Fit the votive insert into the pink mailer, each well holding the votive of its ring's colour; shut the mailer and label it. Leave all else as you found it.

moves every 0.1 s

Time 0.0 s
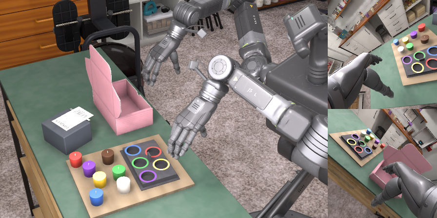C535 R503703589500600500421500438096t515488623i521606624m504606625r487607622l472604602e574661661 L518697495500600500579500561096t515512623i521394624m504394625r487393622l472396602e593665454

R501499499 L501499500
B500497497
B499489490
B498478480
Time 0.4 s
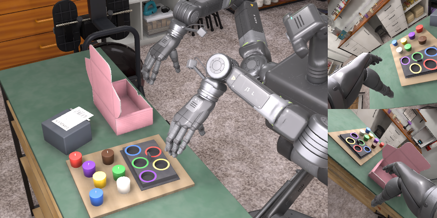C535 R502703592500600500420500440096t515488623i521606624m504606625r487607622l472604602e575661663 L516697498500600500580500560096t515512623i521394624m504394625r487393622l472396602e591665456

B497467469
L499499504 B497457460
B496450453
B495445449
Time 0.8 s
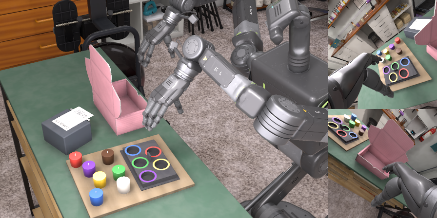C535 R497704624500600500413500450096t515488623i521606624m504606625r487607622l472604602e578661682 L499698529500600500587500550096t515512623i521394624m504394625r487393622l472396602e571665475

B494442447
B493442447
B494444448
B495448451
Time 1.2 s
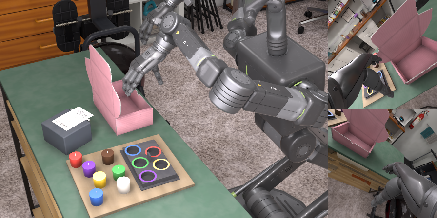C535 R497704665500600500407500464096t515488623i521606624m504606625r487607622l472604602e586661710 L484697571500600499593500536096t515512623i521394624m504394625r487393622l472396602e547665507

R502498498 B496455457
B496462465
B497471473
B499482483
